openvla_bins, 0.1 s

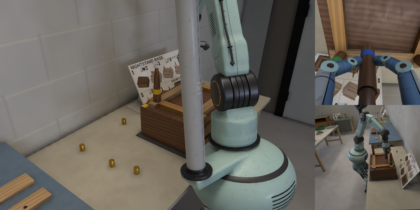R 148 -183 1314, 0 88 47, -91 20 -36, 24, tips 0 -20 146, 17 10 146, -17 10 146. Base. Camera 752, -1 -88 -47

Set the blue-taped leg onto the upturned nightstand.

146 129 125 130 115 121 17 128 128 128 128 128 128 128 128 128 128 128 128
